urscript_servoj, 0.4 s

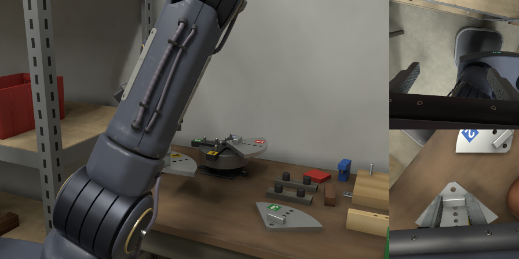R joints 2 16 26 109 -27 68 -98, 387 -145 98, -1 0 -100, 72 70 0, 36. L joints -21 -23 -2 108 -20 101 16, 230 267 251, 0 0 -100, 0 -100 0, 110. Torso joints 437. Base. Camera -397 -490 414, 91 31 -28, 33 -94 1
servoj([0.0426, 0.2854, 0.4498, 1.8969, -0.4773, 1.1788, -1.7154]) # right
rq_move(173) # right
servoj([-0.3582, -0.4056, -0.0290, 1.8886, -0.3482, 1.7660, 0.2827]) # left
rq_move(0) # left
set_torso([0.437])
set_base([0.000, 0.000, 0.0000])

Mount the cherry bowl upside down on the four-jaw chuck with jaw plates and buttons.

servoj([-0.0072, 0.3159, 0.3435, 1.7517, -0.4576, 1.2508, -1.2196]) # right
rq_move(196) # right
set_base([0.000, 0.000, 0.0002])
